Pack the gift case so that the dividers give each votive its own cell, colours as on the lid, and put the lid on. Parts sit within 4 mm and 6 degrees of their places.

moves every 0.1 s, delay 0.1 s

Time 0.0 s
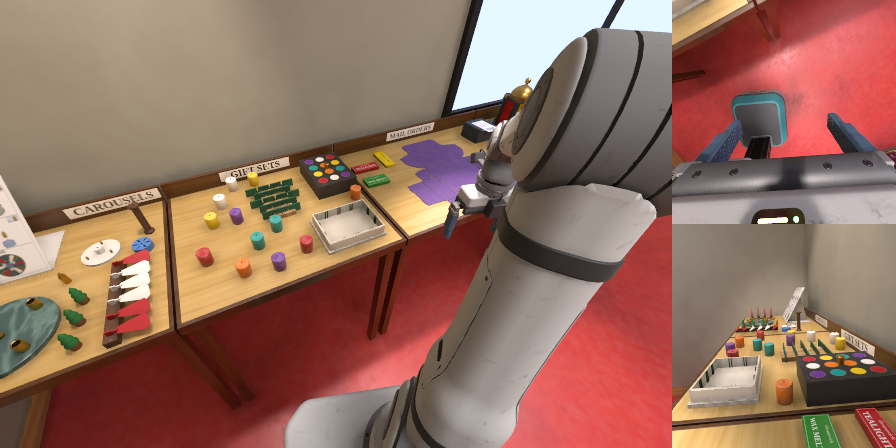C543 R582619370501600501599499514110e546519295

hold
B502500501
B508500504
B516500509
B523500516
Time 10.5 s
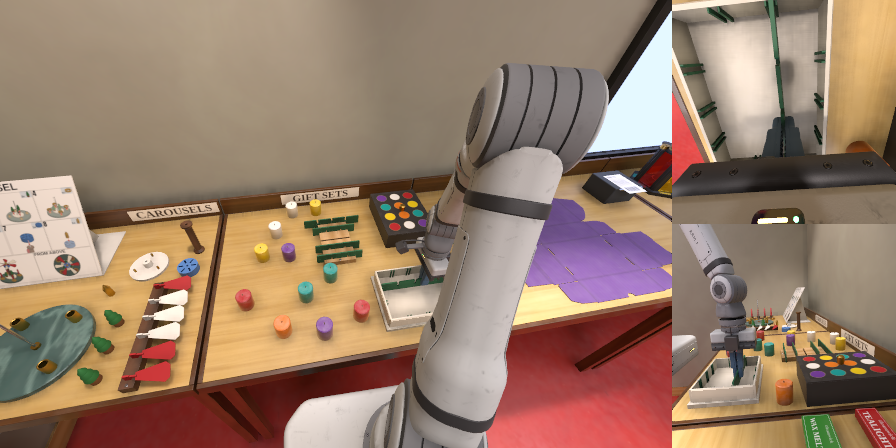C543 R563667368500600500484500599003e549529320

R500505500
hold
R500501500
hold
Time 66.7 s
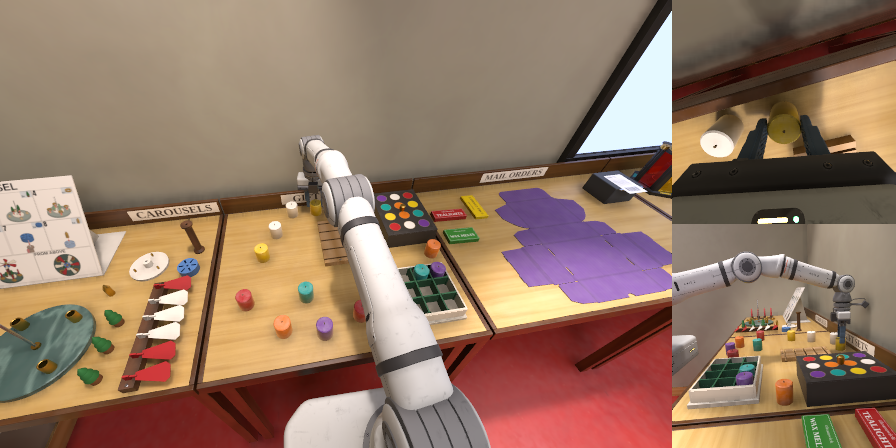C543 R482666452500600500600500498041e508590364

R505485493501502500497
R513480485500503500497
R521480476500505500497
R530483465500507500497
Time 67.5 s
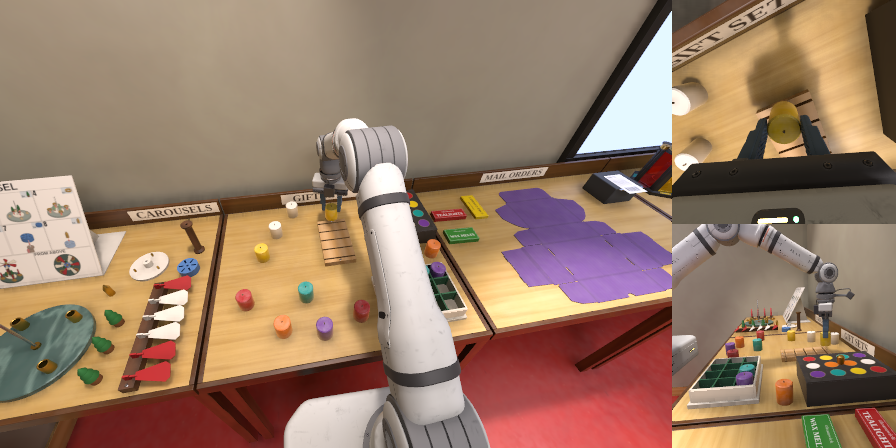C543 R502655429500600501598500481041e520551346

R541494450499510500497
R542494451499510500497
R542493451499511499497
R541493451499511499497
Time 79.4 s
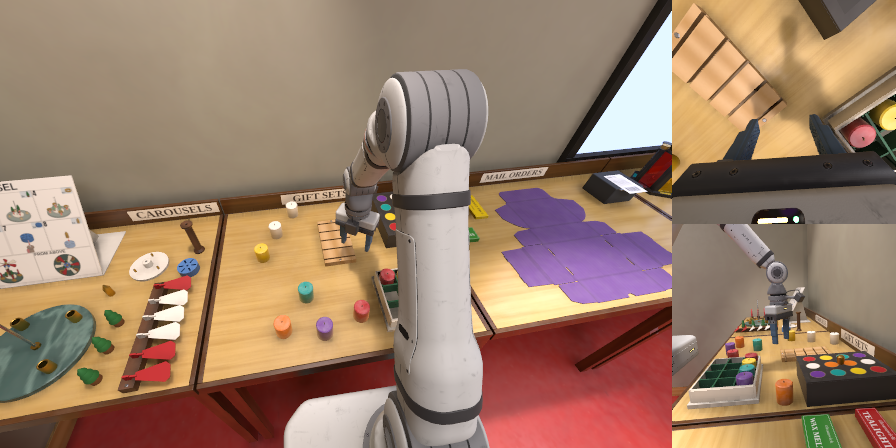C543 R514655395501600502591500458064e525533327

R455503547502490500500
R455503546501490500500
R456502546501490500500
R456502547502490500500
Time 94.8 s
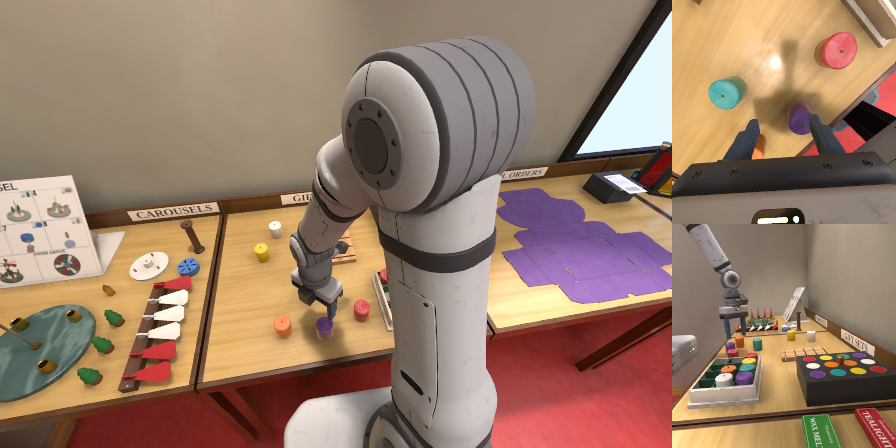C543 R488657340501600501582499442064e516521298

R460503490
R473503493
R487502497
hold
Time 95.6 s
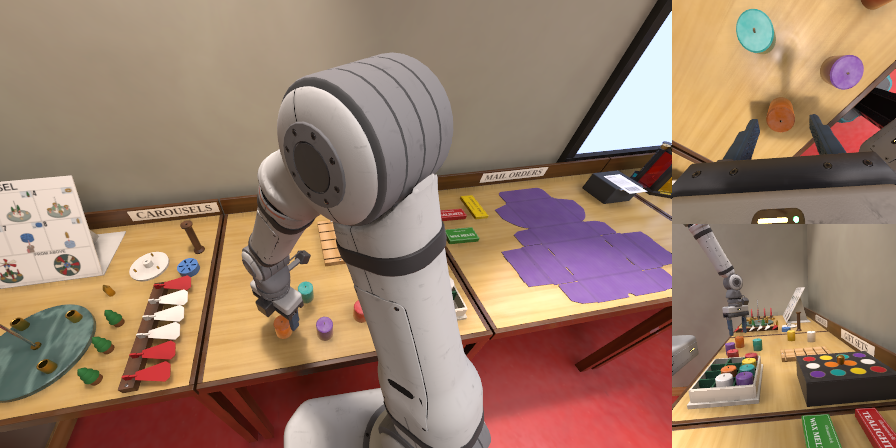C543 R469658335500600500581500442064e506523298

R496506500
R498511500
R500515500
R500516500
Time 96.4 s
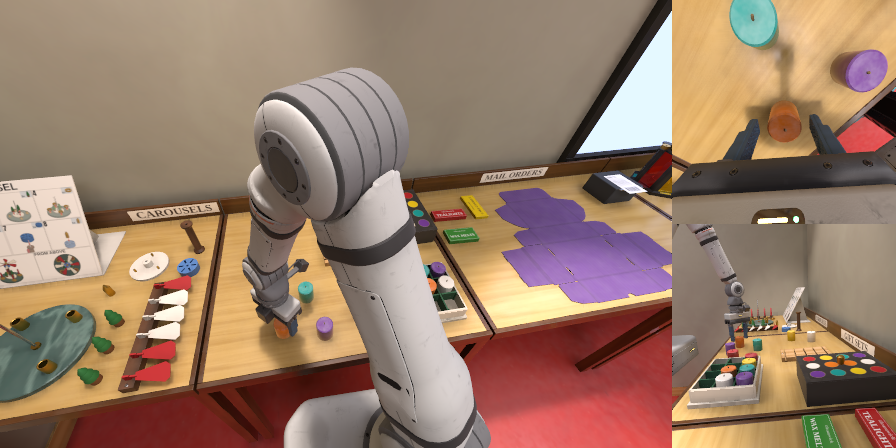C543 R468666335500600500581500442057e500527303

hold
hold
hold
R500498500
R500491500
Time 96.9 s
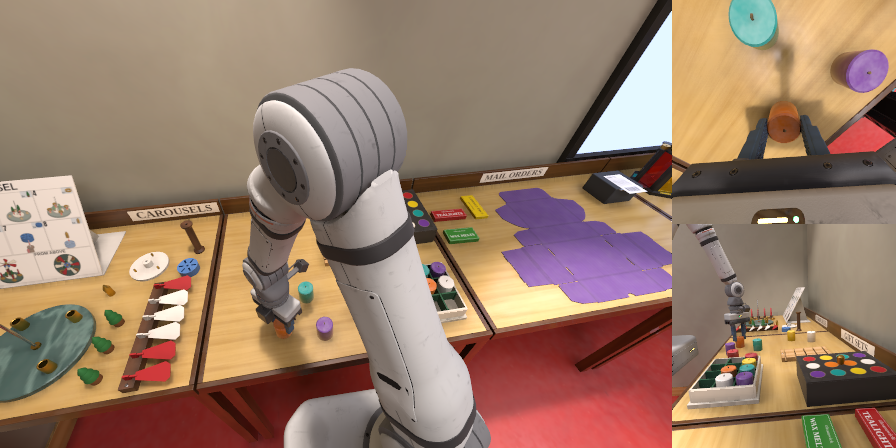C543 R468666335500600500581500442041e501527303

R502481500
R511472502
R523467506
R538469511
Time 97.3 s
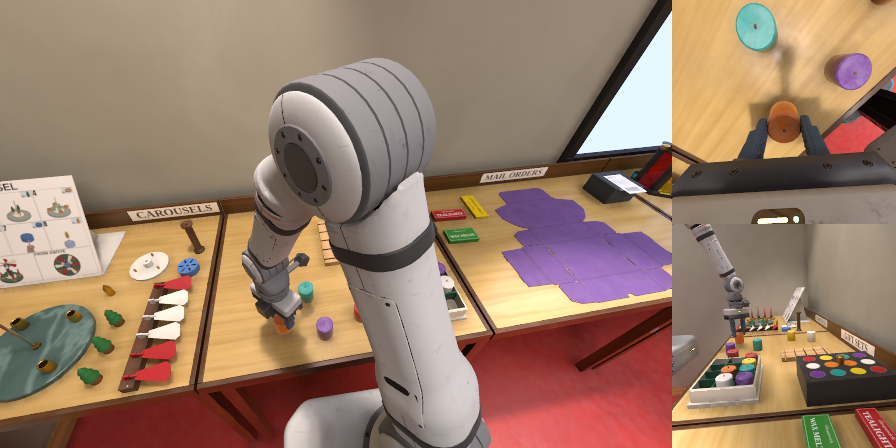C543 R469659336500600500582500442041e506523299

R551475514
R560485516
R564492518500500500500
R566496519
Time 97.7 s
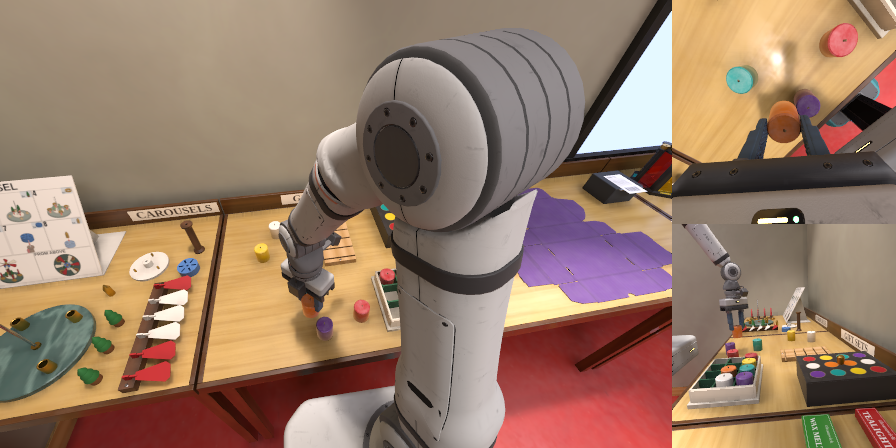C543 R493648343500600500582500442041e524518291

R567497519
R567497518
R566497518
R566497519
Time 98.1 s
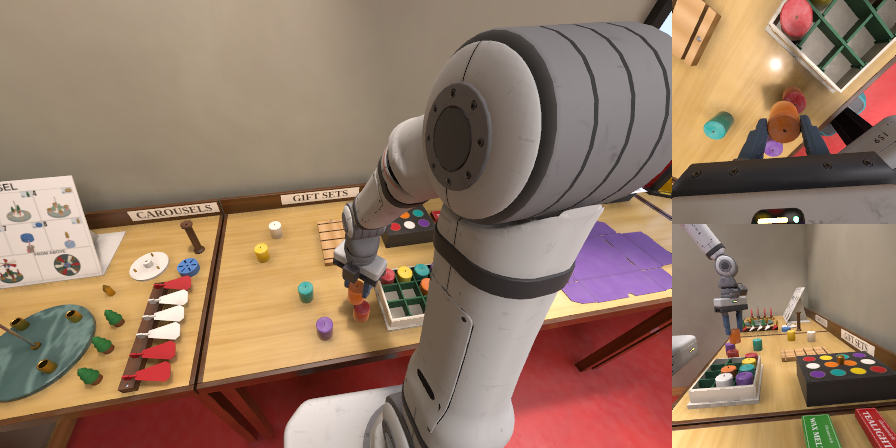C543 R518647349499600500581501442041e530517291

R564500519
R556506516
R545511513
R530514509
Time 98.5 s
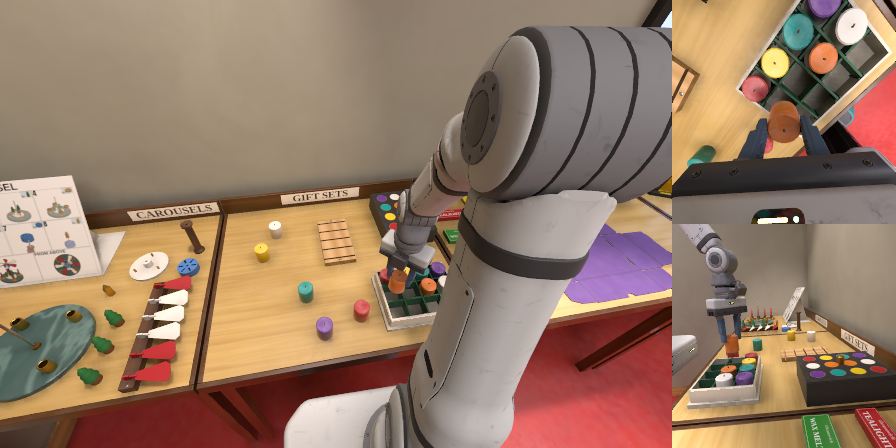C543 R546648357500600500581500442041e539519298

R516514505500500500500
R506509502
hold
hold
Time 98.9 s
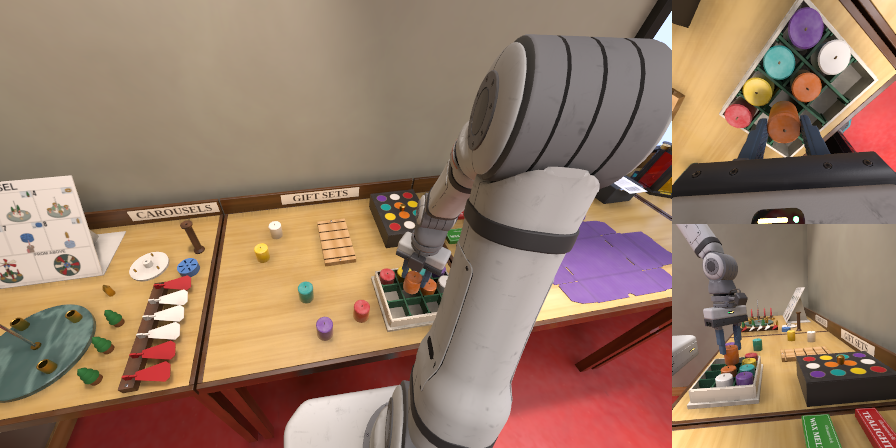C543 R553652359499600500581500442041e541521303

hold
R500503501
R500506501
R500511500
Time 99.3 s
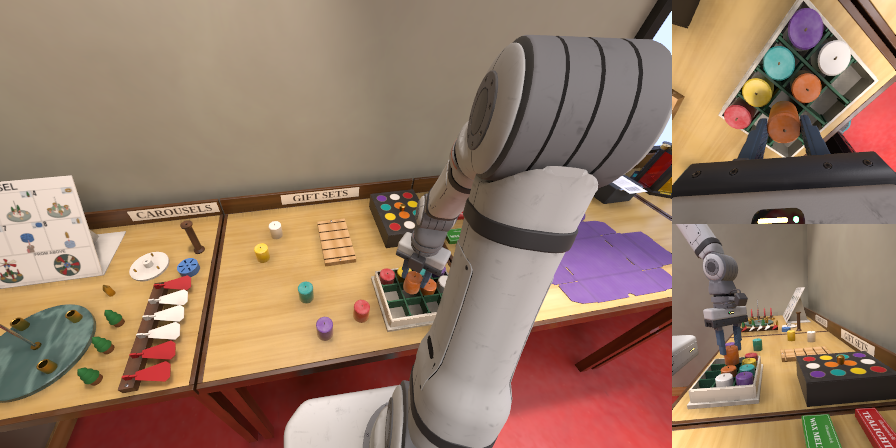C543 R553653360500600500581500442041e541521304

R500514500
R500516500
R500516500
R500513500
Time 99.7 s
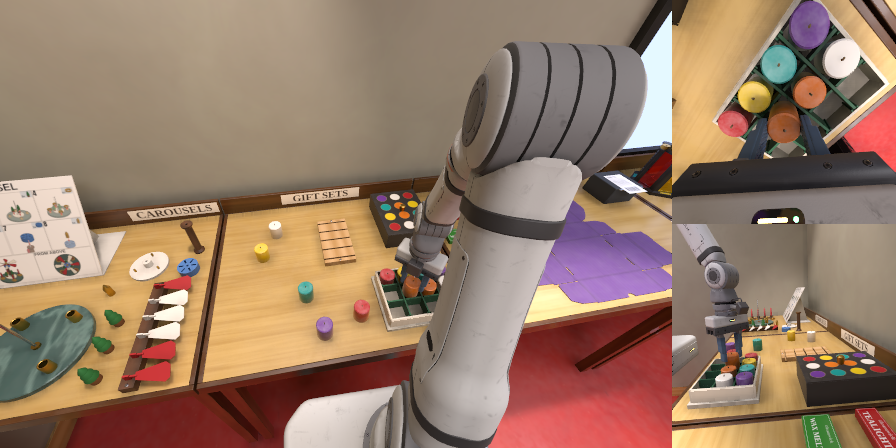C543 R553658360500600500581500442041e542523308

R500508500
R500505499
R500503499500500500509
R500501500
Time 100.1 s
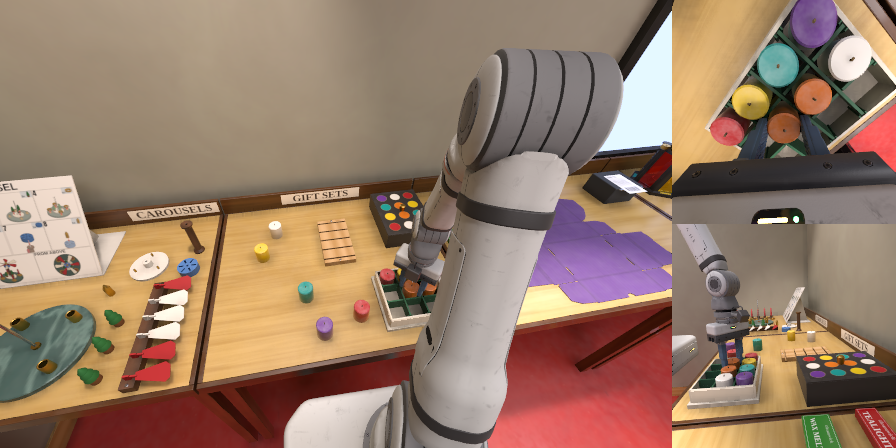C543 R553663360500600500582500442041e543525312

hold
hold
R500498500
R500492500
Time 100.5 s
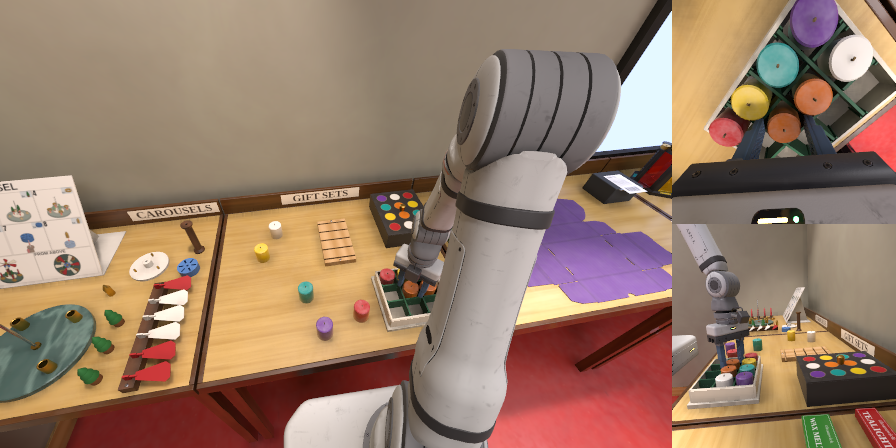C543 R553663360500600500581500442050e543525313

R499486500
R495484502
R489485507500500500514
R478489515
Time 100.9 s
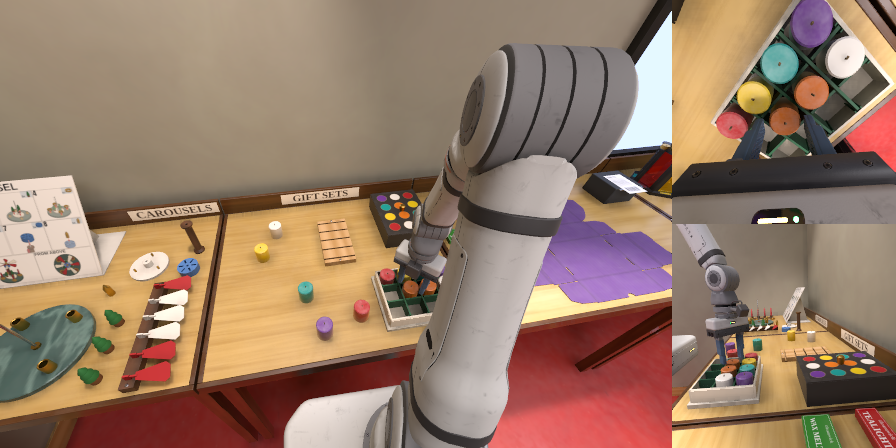C543 R551657360500600500582500442050e541522308

R465493522
R453497529
R445500533500500500500
R442501536
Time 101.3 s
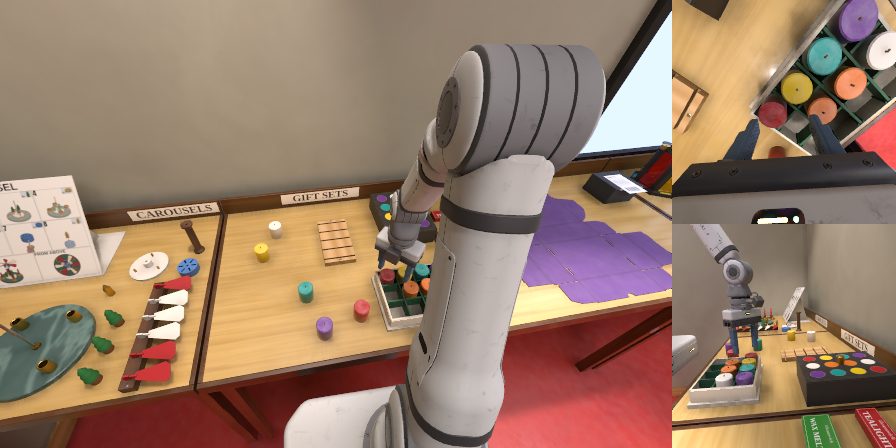C543 R535655371500600500581500442064e533525313

R441501536
R441501536
R441502536
R442503536
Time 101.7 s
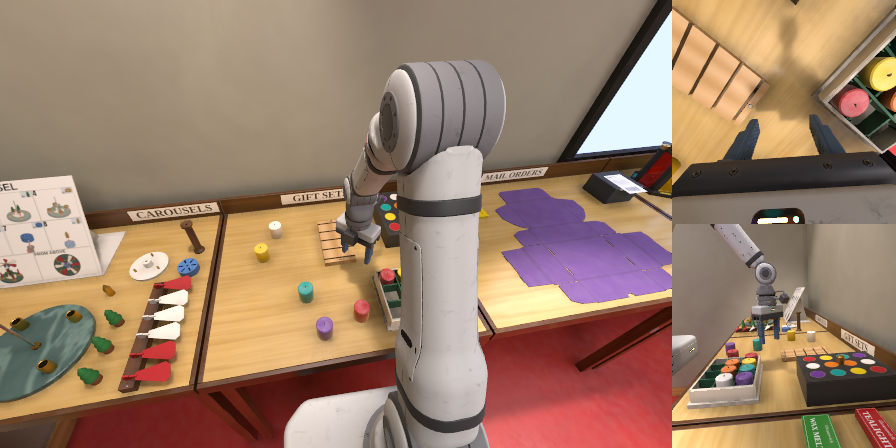C543 R509655386500600500581500442064e522531324

R442503536
R441503537
R441503537
R441503537
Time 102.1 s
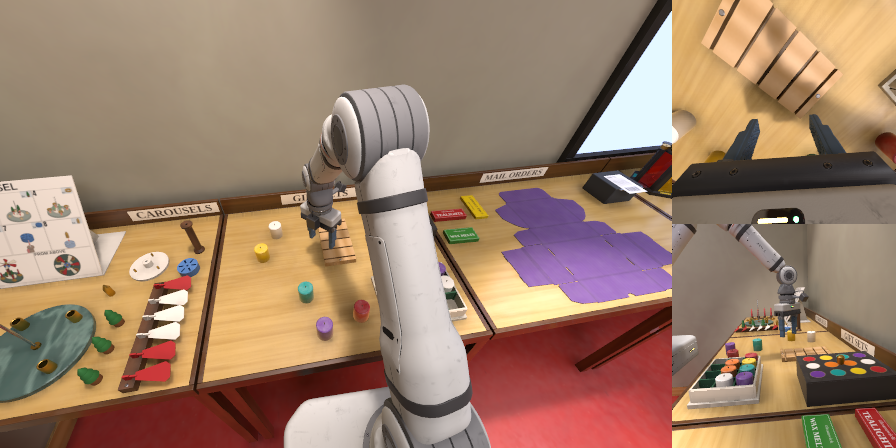C543 R484656401500600500581500442064e509542334

R442503536501500500500
R445503534
R450504532
R461504525
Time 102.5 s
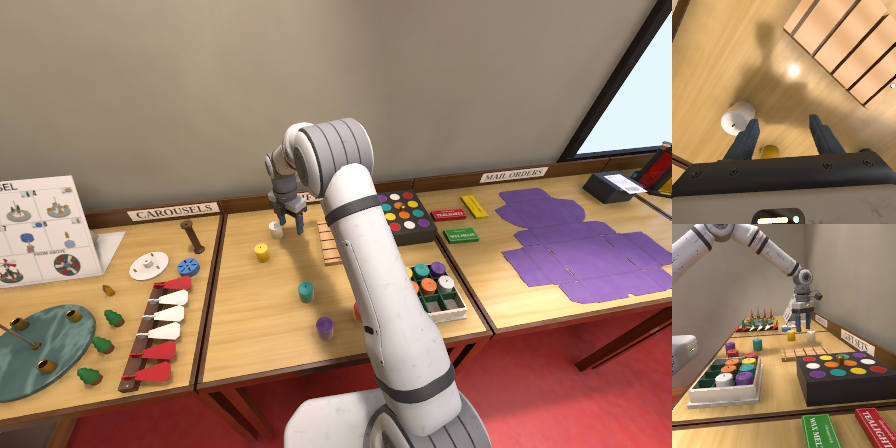C543 R463657414501600500581499442064e499553341

R473503517
R487501509
R496500503
hold
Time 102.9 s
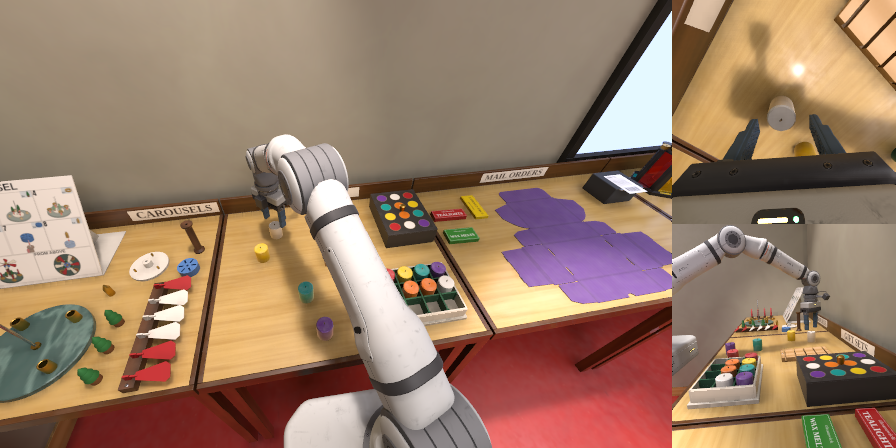C543 R450658422500600500581500442064e492565346

hold
R499506500
R498512501
R498516501
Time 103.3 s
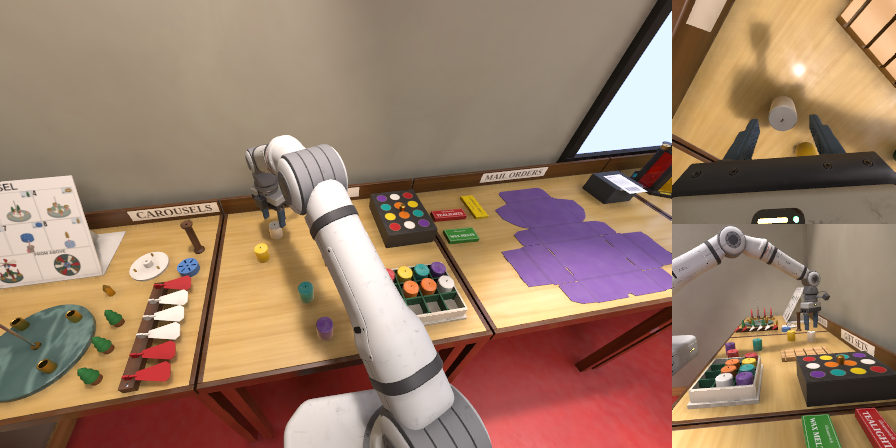C543 R450660422500600500581500442064e491566347

R499516500
R500512499
R500507500500500500474
hold
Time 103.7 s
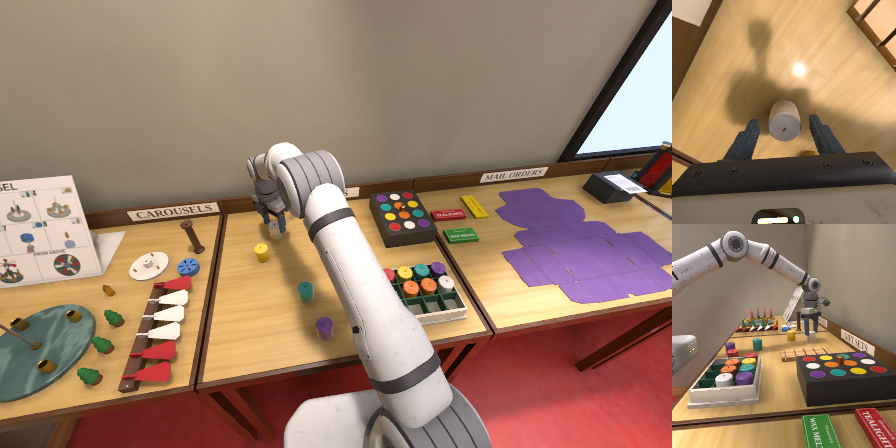C543 R449665422500600500581500442064e491568348

hold
hold
hold
hold
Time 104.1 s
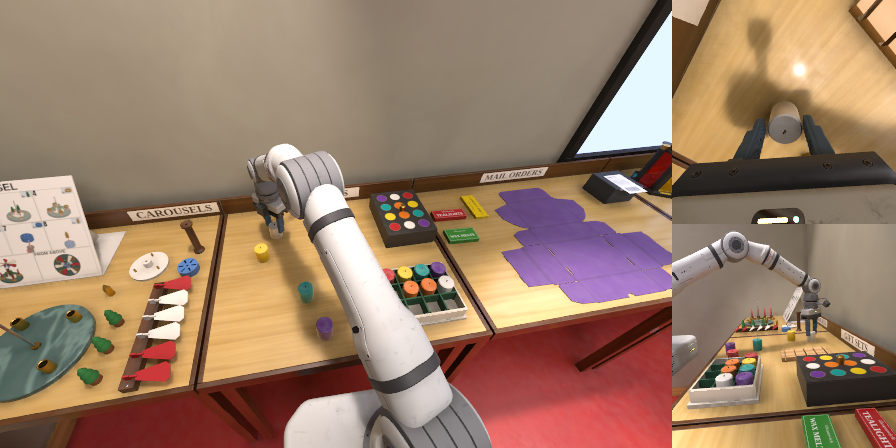C543 R449666422500600500581500442042e491569348

R501499499
R504496497
R509491493
R519487486
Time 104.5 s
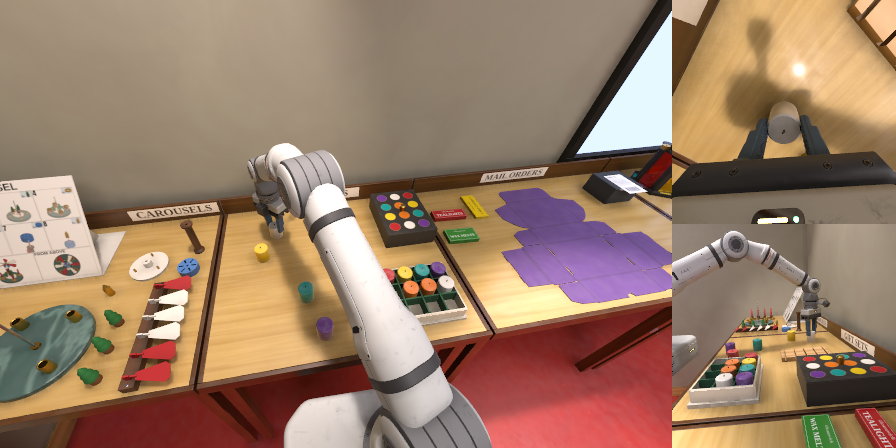C543 R450666421500600500581500442041e491568348

R530486479
R541486471
R548485465
R552485462
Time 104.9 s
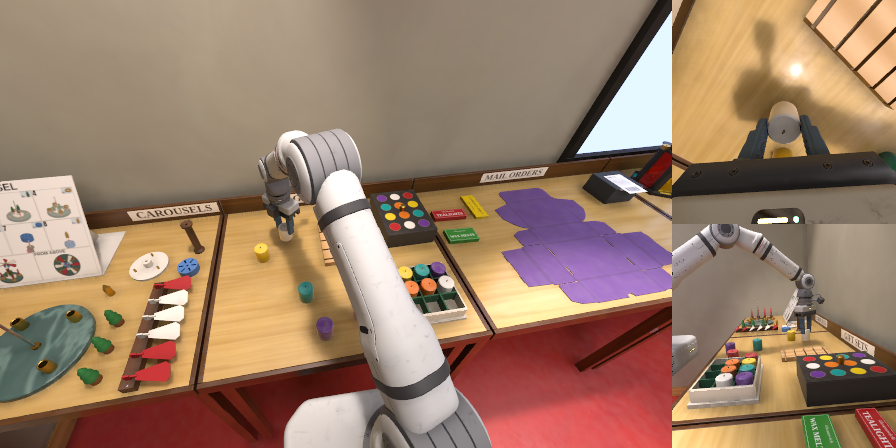C543 R465660411500600501582500442041e501550339

R553486462
R552486462
R552486462
R553486462
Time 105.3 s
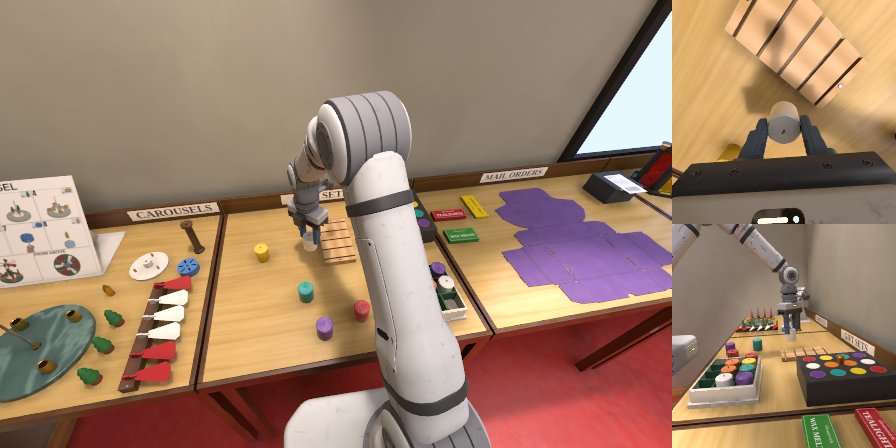C543 R484655397500600501581501442041e511538329

R553486463
R552486463
R552487462
R553489462
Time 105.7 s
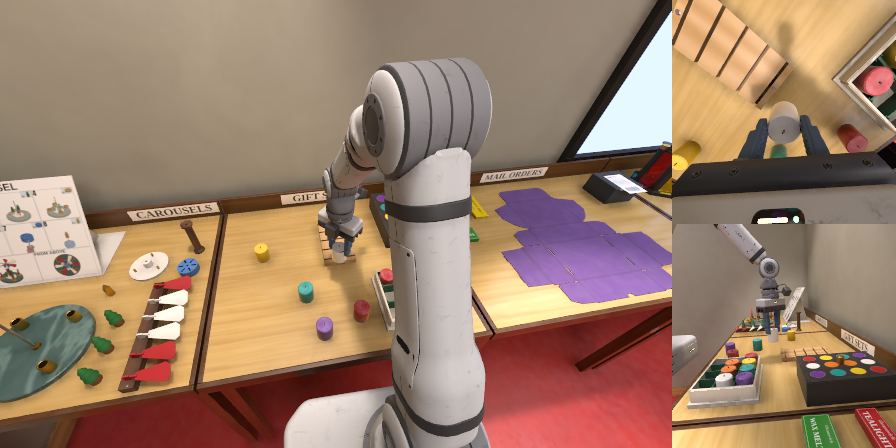C543 R507649381500600501582501442041e523526315

R552492463499500500500
R549497465
R545501469
R535506476
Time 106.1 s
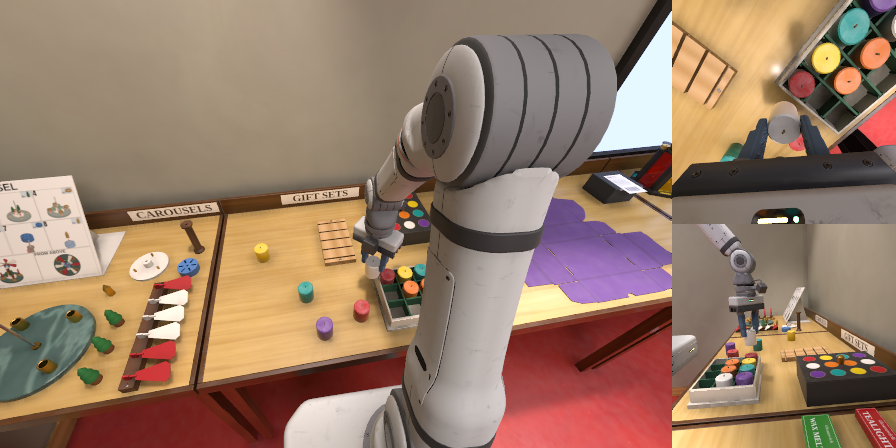C543 R528646365499600500581501442041e532520301

R524510483
R513512492
R505512497
R501508500
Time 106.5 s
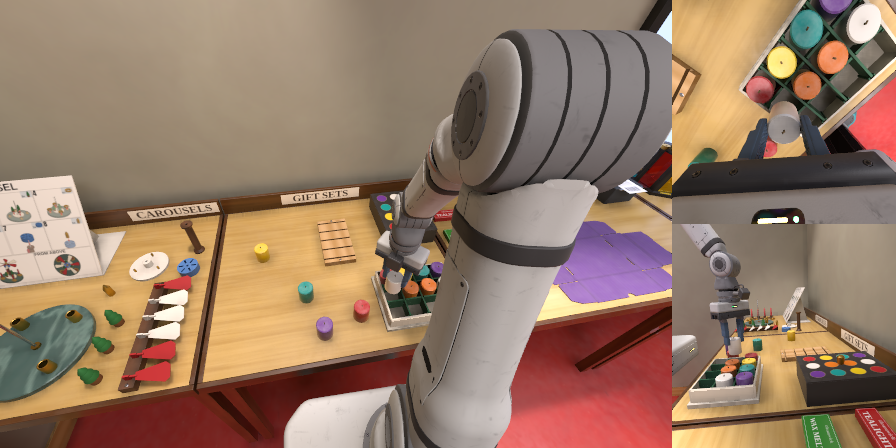C543 R540650357500600500582500442041e536520300

hold
hold
hold
R500503500
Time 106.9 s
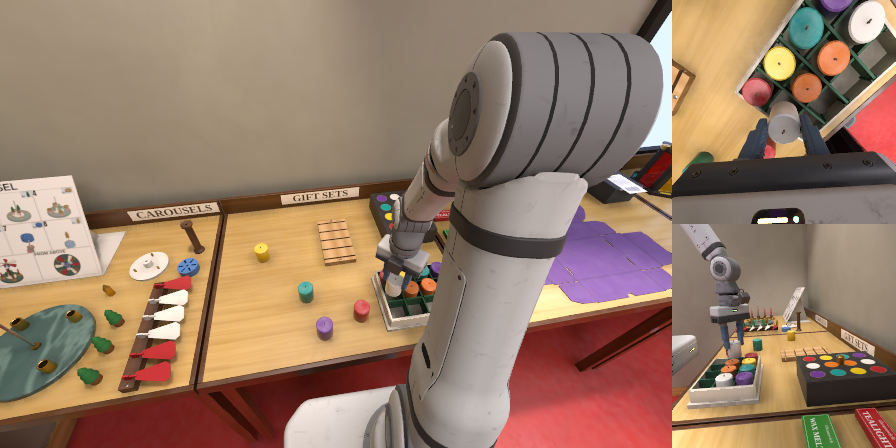C543 R540652357500600500582500442041e536520301

R500506501
R501511501
R500515501
R500517499
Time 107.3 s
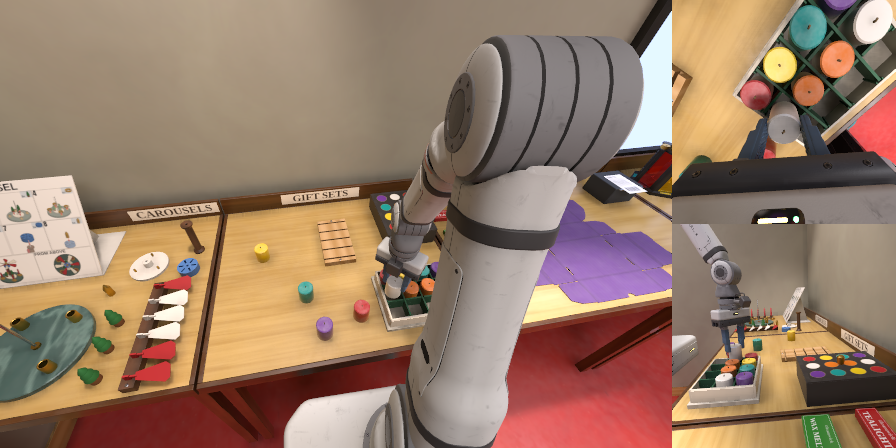C543 R540657358500600500582500442041e536521305

R500515500
R500512500
R500509500
R500506499
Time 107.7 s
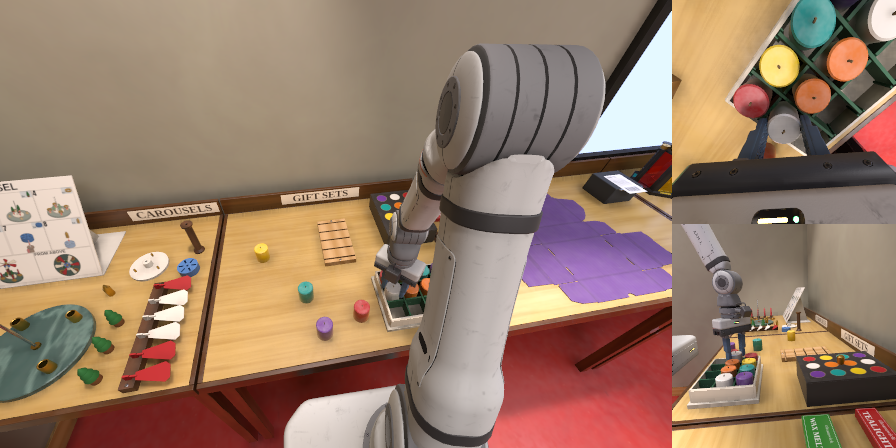C543 R540662358500600500582500442041e537523310

R500503499500500500509
hold
hold
hold
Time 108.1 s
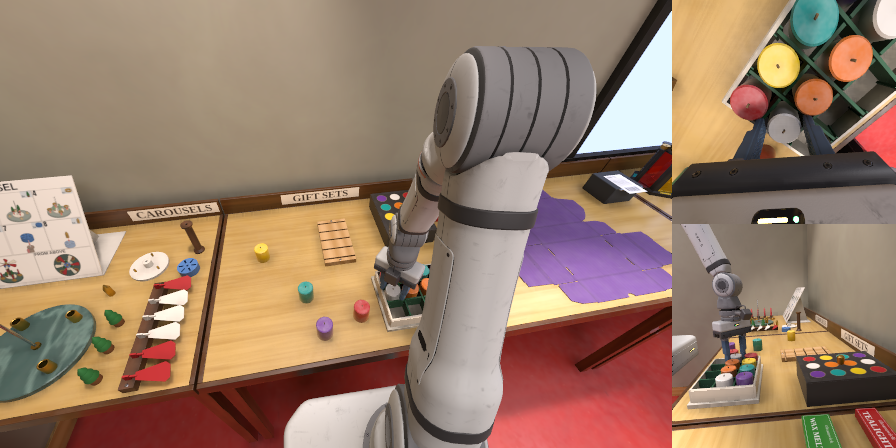C543 R540663358500600500582500442050e537524311

R500498500
R500492500
R498486499
R489483494
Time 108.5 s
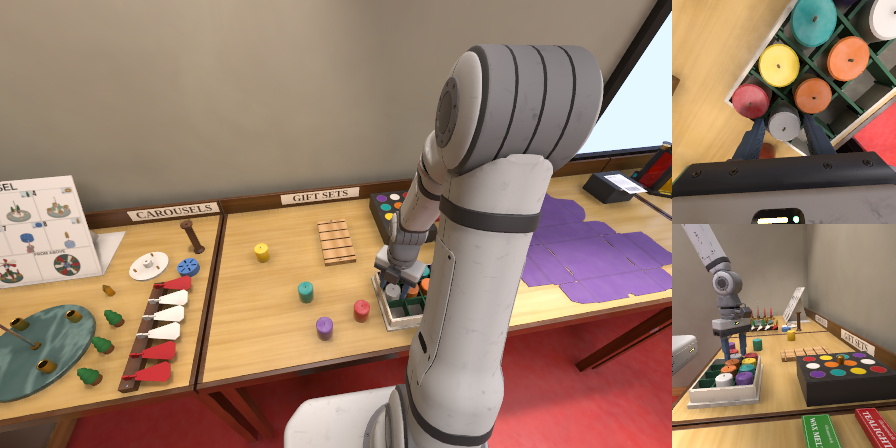C543 R540660357500600500582500442050e537522308

R478485488500500500514
R464491481
R456498476
R463505480
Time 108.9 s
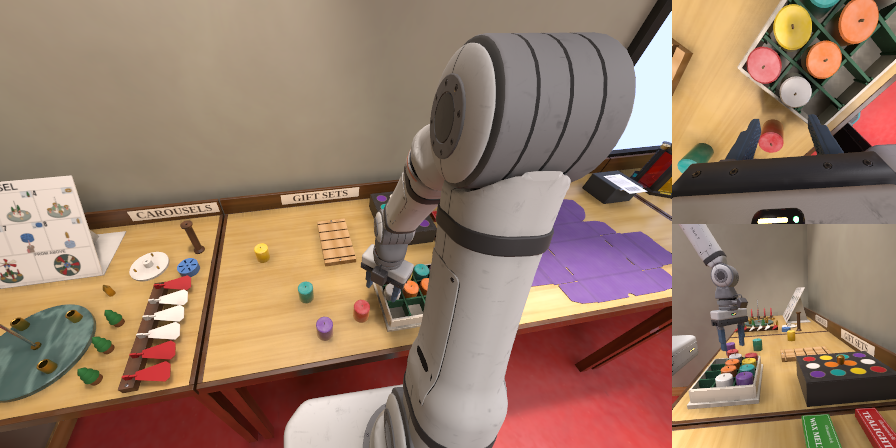C543 R528656352500600500581500442064e533520301

R476508487
R489506494
hold
hold
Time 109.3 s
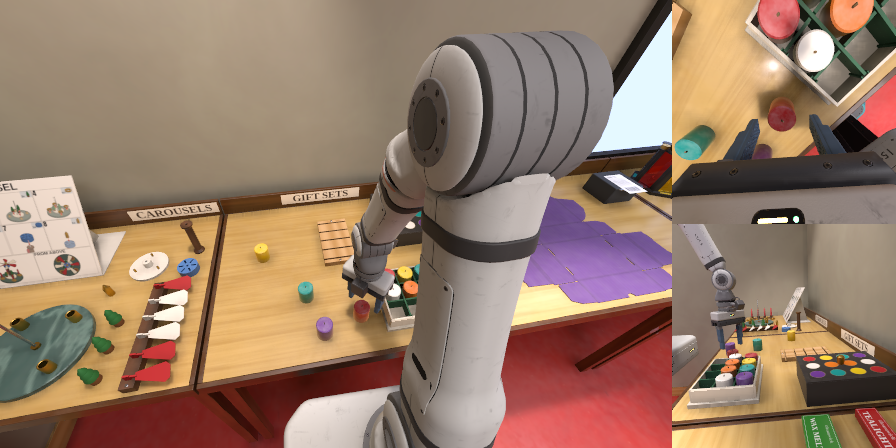C543 R519658347500600500581500442064e529520300

hold
R498501500
R497502500
R497506500
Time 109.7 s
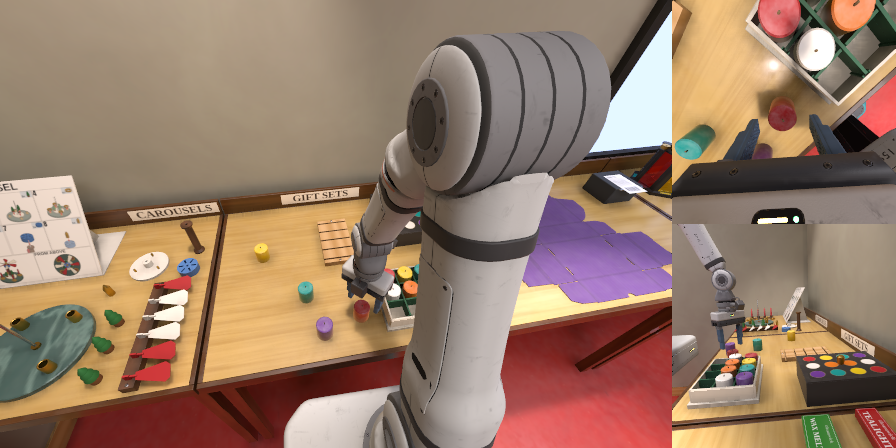C543 R519658347500600500581500442064e528520300

R498510500
R499515500
R500516500
R500512500
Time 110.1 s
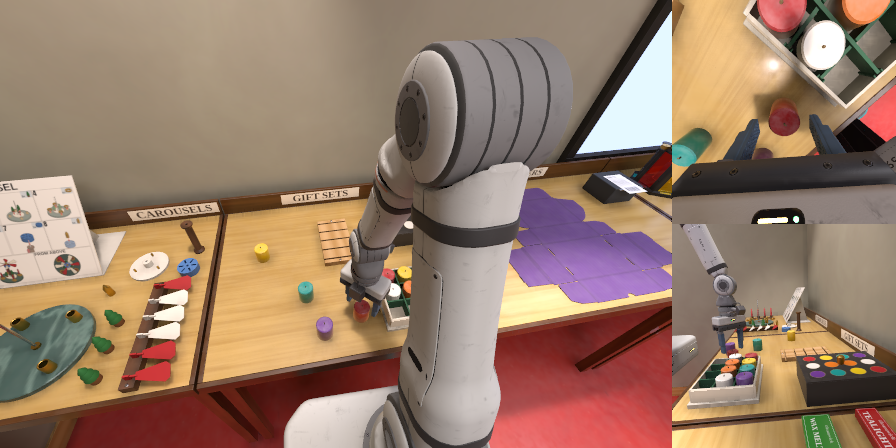C543 R518664347500600500582500442064e527522307

R500507499500500500475
hold
hold
hold
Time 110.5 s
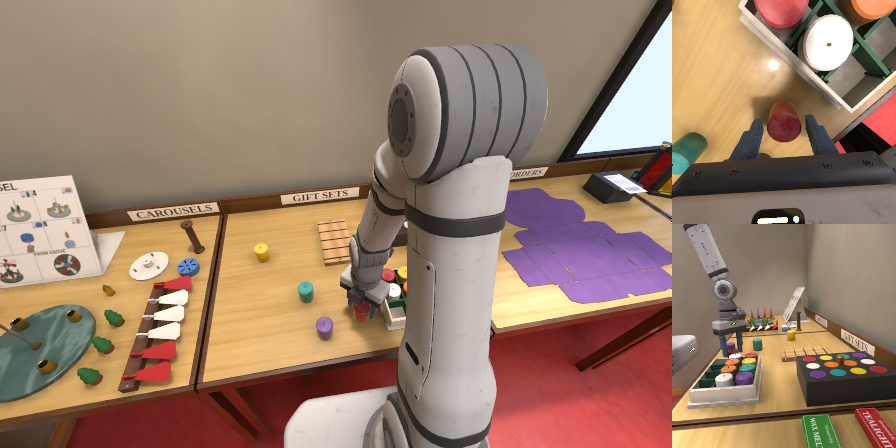C543 R518666346500600500581500442045e526523309

hold
hold
R500498500
R500491500500501500497
R500482500
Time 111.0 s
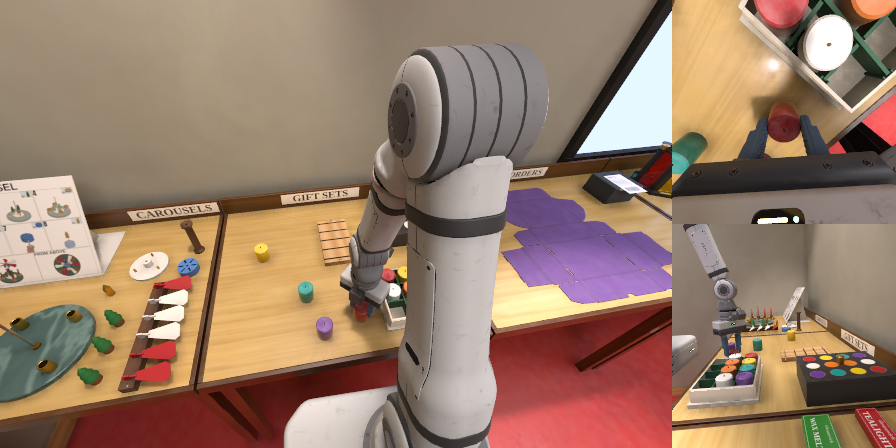C543 R518666346500600500582500442041e526523308

R502473500
R506468501
R516466502
R529469502
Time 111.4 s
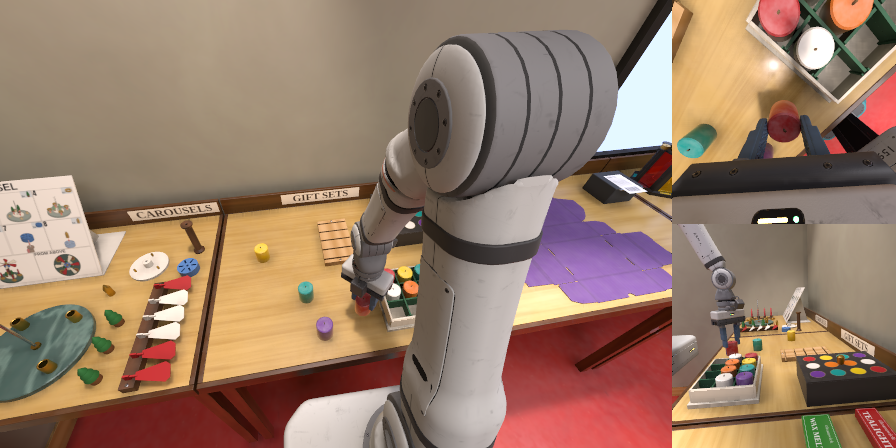C543 R519656347500600500581500441041e529519297

R545479503
R556488505
R563495506
R567499505
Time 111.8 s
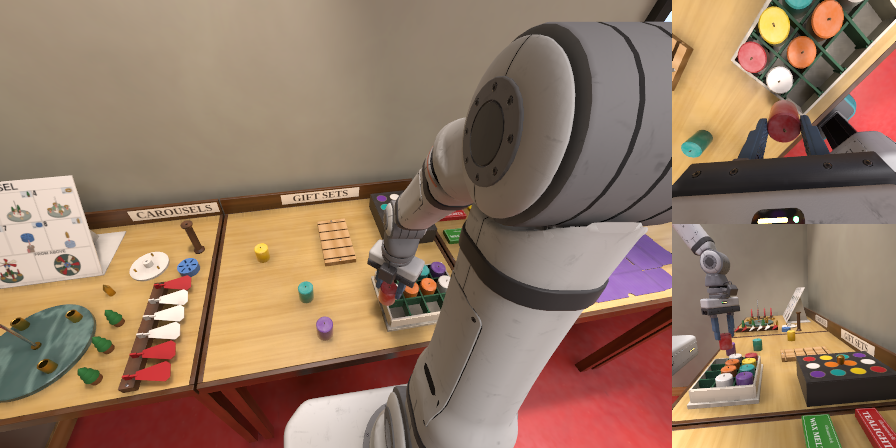C543 R537646348499600500581500441041e535517288

R568502504
R565503505
R556507505
R545511504
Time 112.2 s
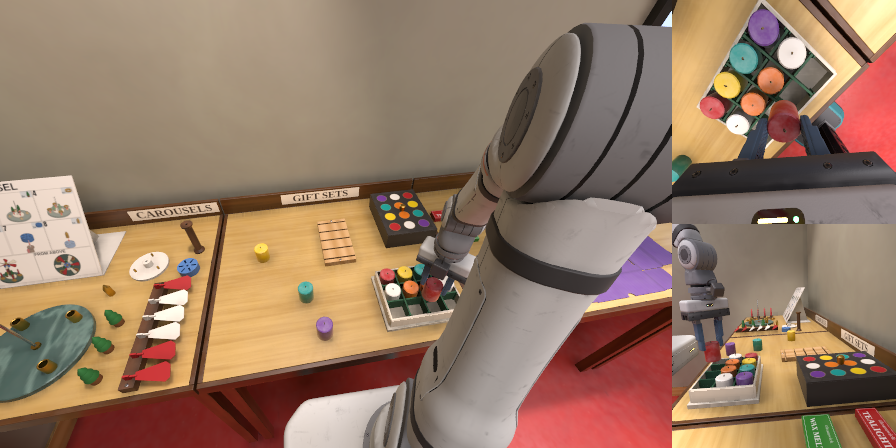C543 R568646350499600500581500441041e545519294

R529514502
R515515501
R506510501
hold
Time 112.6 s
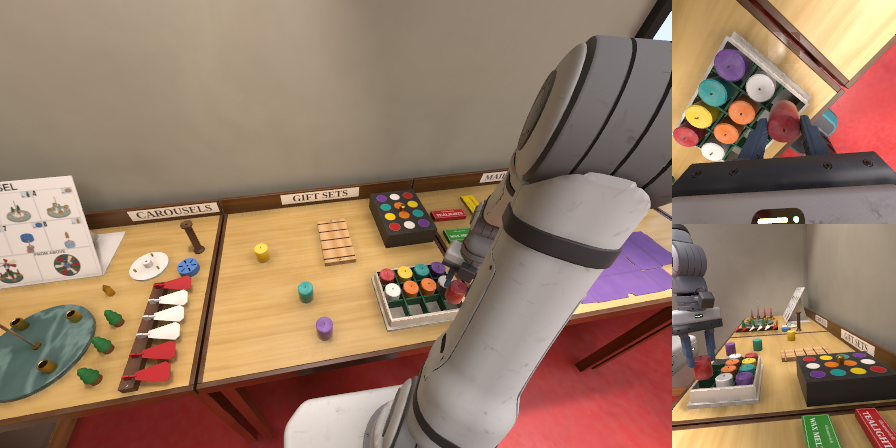C543 R578651351500600500581500441041e550521299

R500500500501500500500
hold
hold
R501502500
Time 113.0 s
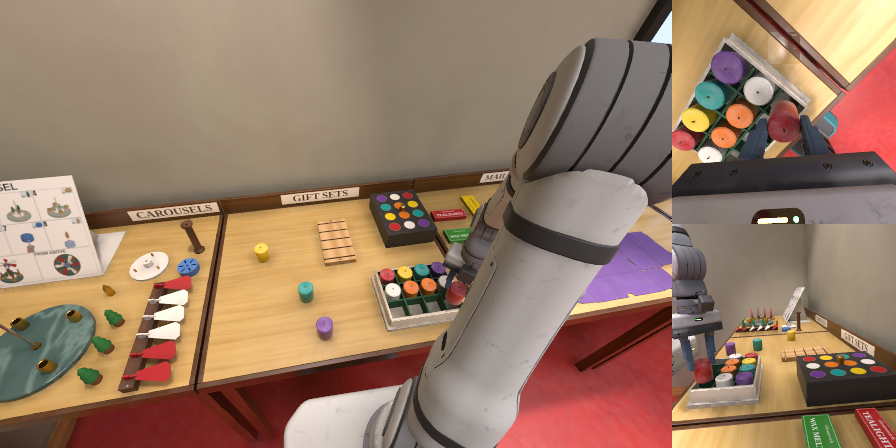C543 R579652351500600500581500441041e551521300

R502506500
R501511500
R500515499
R500516499
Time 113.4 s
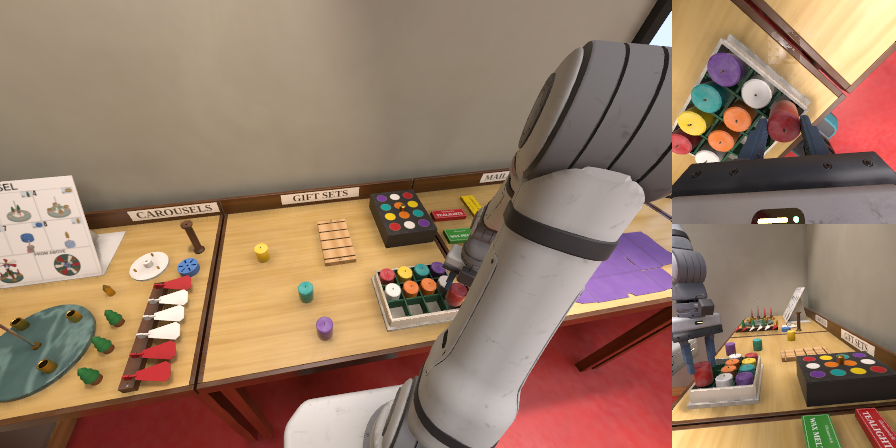C543 R579655351500600500581500441041e552522302

R500515500
R500513500500499500500
R500509500
R500505500
